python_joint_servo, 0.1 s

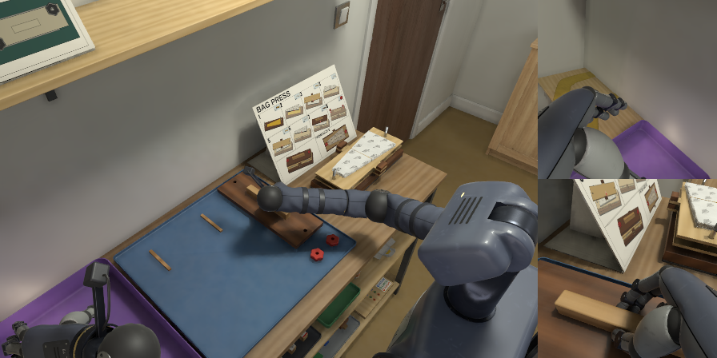R joints 59 21 -59 75 11 -107 137, 680 -237 48, 49 -3 -87, -7 -100 0, 18, tips 15 29 124, 24 63 126, 6 63 125, -10 41 63, -21 40 57. L joints 92 82 -52 111 62 -81 100, 535 447 421, 69 -33 -65, -48 -87 -7, 96, tips 15 12 123, 21 -106 124, 4 -106 125, -13 -107 122, -28 -104 102. Torso joints 625. Camera 66 488 1029, 47 -56 -68, -77 -64 -1
right.servo_j([1.031, 0.363, -1.025, 1.316, 0.183, -1.865, 2.390])
right.gripper.move(0.018)
right.move_thumb(0.015, 0.029, 0.124)
right.move_index(0.024, 0.063, 0.126)
right.move_middle(0.006, 0.063, 0.125)
right.move_ring(-0.010, 0.041, 0.063)
right.move_little(-0.021, 0.040, 0.057)
left.servo_j([1.609, 1.435, -0.914, 1.943, 1.090, -1.420, 1.740])
left.gripper.move(0.096)
left.move_thumb(0.015, 0.012, 0.123)
left.move_index(0.021, -0.106, 0.124)
left.move_middle(0.004, -0.106, 0.125)
left.move_ring(-0.013, -0.107, 0.122)
left.move_little(-0.028, -0.104, 0.102)
torso.move(0.625)

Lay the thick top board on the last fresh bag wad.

right.servo_j([1.036, 0.363, -1.022, 1.320, 0.185, -1.872, 2.386])
right.gripper.move(0.004)
right.move_thumb(0.018, 0.055, 0.115)
right.move_index(0.021, 0.047, 0.121)
right.move_middle(0.005, 0.049, 0.119)
right.move_ring(-0.010, 0.041, 0.061)
right.move_little(-0.021, 0.040, 0.056)
left.servo_j([1.609, 1.437, -0.914, 1.943, 1.090, -1.419, 1.739])
